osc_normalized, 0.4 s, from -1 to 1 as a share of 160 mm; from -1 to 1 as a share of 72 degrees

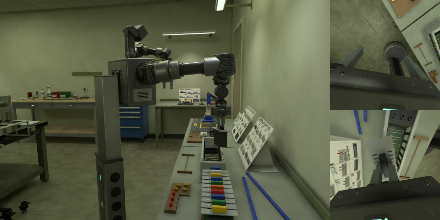R 475 -347 275, 0 0 -100, -96 29 0, 16. L 520 361 476, 0 0 -100, 0 -100 0, 110. Base. Camera -549 -1491 605, 48 86 -15, 87 -49 -2

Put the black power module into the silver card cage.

[0.219, 0.400, -0.011, 0.001, 0.000, 0.229, 1.00, 0.000, 0.000, 0.000, 0.000, 0.000, 0.000, -1.00, 0.000, 0.000, 0.000]
